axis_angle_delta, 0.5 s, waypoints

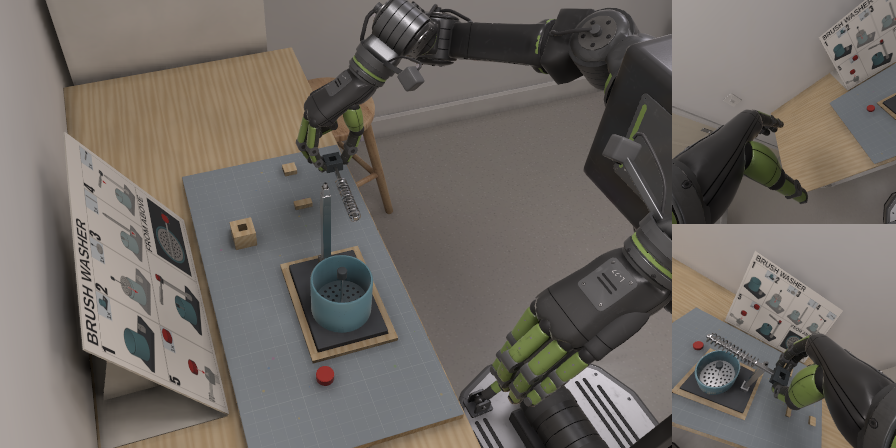R 467 -278 267, 4 13 -99, 99 -13 2, 21, tips 16 29 123, 24 65 125, 6 65 125, -10 42 56, -22 42 51. L 423 197 401, 0 0 -100, -100 0 0, 96, tips 15 12 123, 21 -106 124, 4 -106 125, -13 -107 122, -28 -104 102. Camera 768 461 1010, -26 -61 -75, -93 38 0

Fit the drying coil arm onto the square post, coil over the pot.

right position: 2.2 2.5 0.6; rotation: 0.78 -0.25 -0.57 1.1; gripper: 0.6; thumb: 0.2 1.7 -0.5; index: -0.1 -0.8 -0.2; middle: -0.1 -0.9 -0.3; ring: 0.0 0.0 0.1; little: 0.1 -0.1 0.1
left position: -0.1 0.1 0.0; rotation: -0.91 -0.25 -0.32 0.1
